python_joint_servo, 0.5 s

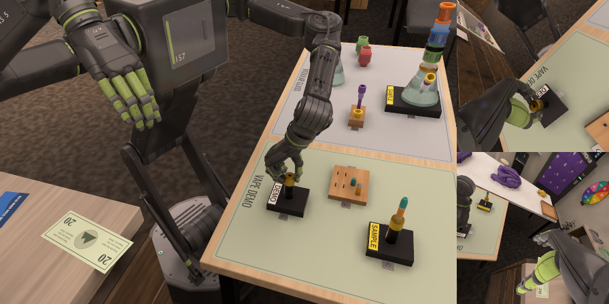R joints 118 85 -71 127 95 -98 43, 341 -339 428, 0 0 -100, 100 0 0, 96, tips 15 -12 123, 21 106 124, 4 106 125, -13 107 122, -28 104 102. L joints 82 6 -100 69 108 -80 -104, 451 -21 95, 27 6 -96, 92 28 28, 22, tips 18 -29 124, 24 -67 125, 6 -65 124, -10 -43 56, -22 -42 51. Torso joints 467. Base. Camera 838 -587 738, -57 53 -63, 72 69 -7
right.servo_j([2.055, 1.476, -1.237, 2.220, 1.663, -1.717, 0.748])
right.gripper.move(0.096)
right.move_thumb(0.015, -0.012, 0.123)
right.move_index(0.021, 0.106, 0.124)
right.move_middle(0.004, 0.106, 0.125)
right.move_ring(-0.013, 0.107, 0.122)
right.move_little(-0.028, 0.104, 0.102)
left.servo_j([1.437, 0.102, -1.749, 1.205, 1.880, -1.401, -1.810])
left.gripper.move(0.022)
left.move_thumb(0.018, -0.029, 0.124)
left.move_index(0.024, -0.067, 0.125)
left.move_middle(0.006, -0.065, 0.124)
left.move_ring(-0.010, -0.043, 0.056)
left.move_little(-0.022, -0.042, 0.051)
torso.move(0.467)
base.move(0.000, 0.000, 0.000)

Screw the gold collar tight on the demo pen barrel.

right.servo_j([2.055, 1.469, -1.237, 2.222, 1.663, -1.719, 0.756])
left.servo_j([1.461, 0.031, -1.796, 1.173, 1.827, -1.558, -2.337])
left.gripper.move(0.005)
left.move_thumb(0.014, -0.045, 0.119)
left.move_index(0.022, -0.055, 0.122)
left.move_middle(0.006, -0.061, 0.123)
left.move_ring(-0.010, -0.044, 0.055)
left.move_little(-0.021, -0.042, 0.051)
